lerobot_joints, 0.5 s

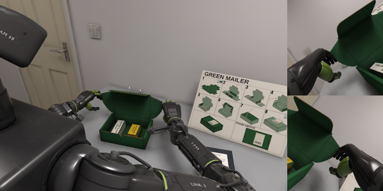R joints 51 46 -70 96 -31 -16 96, 617 -111 942, 63 38 -67, 58 34 74, 35, tips 15 22 124, 21 72 125, 4 72 125, -12 73 122, -27 75 109. L joints 5 32 -13 116 0 -31 32, 552 223 941, 73 -11 -68, -67 11 -73, 36, tips 15 -21 125, 21 -73 125, 4 -72 125, -12 -73 122, -28 -74 110. Torso joints 424. Base. Camera -121 -380 1488, 77 40 -50, 45 -89 -1
{"right_j1.pos": 50.8, "right_j2.pos": 45.5, "right_j3.pos": -69.8, "right_j4.pos": 95.7, "right_j5.pos": -30.9, "right_j6.pos": -16.2, "right_j7.pos": 95.8, "right_grip.pos": 37, "right_thumb_x.pos": 14.6, "right_thumb_y.pos": 21.9, "right_thumb_z.pos": 124.2, "right_index_x.pos": 20.5, "right_index_y.pos": 72.1, "right_index_z.pos": 125.5, "right_middle_x.pos": 4.2, "right_middle_y.pos": 72.4, "right_middle_z.pos": 125.0, "right_ring_x.pos": -12.4, "right_ring_y.pos": 72.8, "right_ring_z.pos": 121.7, "right_little_x.pos": -27.3, "right_little_y.pos": 74.8, "right_little_z.pos": 109.2, "left_j1.pos": 5.0, "left_j2.pos": 31.6, "left_j3.pos": -13.2, "left_j4.pos": 116.3, "left_j5.pos": -0.1, "left_j6.pos": -30.7, "left_j7.pos": 32.1, "left_grip.pos": 38, "left_thumb_x.pos": 14.7, "left_thumb_y.pos": -21.0, "left_thumb_z.pos": 124.5, "left_index_x.pos": 20.6, "left_index_y.pos": -72.8, "left_index_z.pos": 124.8, "left_middle_x.pos": 4.1, "left_middle_y.pos": -72.2, "left_middle_z.pos": 125.2, "left_ring_x.pos": -12.2, "left_ring_y.pos": -73.1, "left_ring_z.pos": 121.6, "left_little_x.pos": -27.8, "left_little_y.pos": -74.3, "left_little_z.pos": 109.6, "t1.pos": 424.5, "forward.pos": 0.0, "left.pos": 0.0, "turn_left.pos": 0.0}

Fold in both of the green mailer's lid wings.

{"right_j1.pos": 48.6, "right_j2.pos": 49.0, "right_j3.pos": -71.1, "right_j4.pos": 102.7, "right_j5.pos": -33.5, "right_j6.pos": -20.4, "right_j7.pos": 97.7, "right_grip.pos": 37, "right_thumb_x.pos": 14.7, "right_thumb_y.pos": 21.7, "right_thumb_z.pos": 124.2, "right_index_x.pos": 20.8, "right_index_y.pos": 72.4, "right_index_z.pos": 125.5, "right_middle_x.pos": 4.2, "right_middle_y.pos": 72.4, "right_middle_z.pos": 125.0, "right_ring_x.pos": -12.3, "right_ring_y.pos": 72.9, "right_ring_z.pos": 121.7, "right_little_x.pos": -27.4, "right_little_y.pos": 75.0, "right_little_z.pos": 109.2, "left_j1.pos": -0.6, "left_j2.pos": 29.6, "left_j3.pos": -12.0, "left_j4.pos": 121.6, "left_j5.pos": -3.4, "left_j6.pos": -31.7, "left_j7.pos": 31.9, "left_grip.pos": 38, "left_thumb_x.pos": 14.7, "left_thumb_y.pos": -21.1, "left_thumb_z.pos": 124.5, "left_index_x.pos": 20.9, "left_index_y.pos": -71.8, "left_index_z.pos": 125.9, "left_middle_x.pos": 4.1, "left_middle_y.pos": -72.2, "left_middle_z.pos": 125.2, "left_ring_x.pos": -12.1, "left_ring_y.pos": -73.2, "left_ring_z.pos": 121.6, "left_little_x.pos": -27.7, "left_little_y.pos": -74.4, "left_little_z.pos": 109.6, "t1.pos": 425.3, "forward.pos": 0.0, "left.pos": -0.1, "turn_left.pos": 0.0}
